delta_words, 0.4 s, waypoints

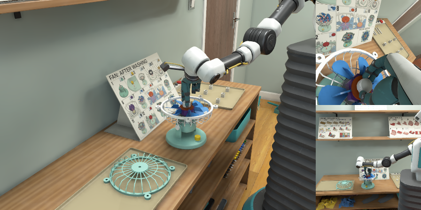R 102 455 1045, -1 100 0, 1 0 100, 24, tips 15 28 124, 24 66 125, 7 67 125, -10 43 56, -22 42 51. Base. Camera 627, -1 41 91, 100 2 0

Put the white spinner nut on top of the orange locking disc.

R right 1 down 2 away 1 tipaway 0 open 1t501499500i500501500m500501500r500500500l500500500 B500500500
